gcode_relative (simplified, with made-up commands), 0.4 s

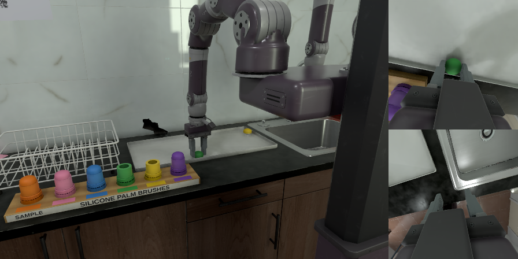R 333 -217 199, 12 -2 -99, -10 -99 0, 56. L 425 213 30, 0 -1 -100, 7 -100 1, 38. Base. Camera -492 554 451, 89 -32 -31, -34 -94 -2

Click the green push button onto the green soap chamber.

T2 G91 G1 X-10.3 Y34.2 Z50.6 A0.4 B0.2 C5.7 S26.3
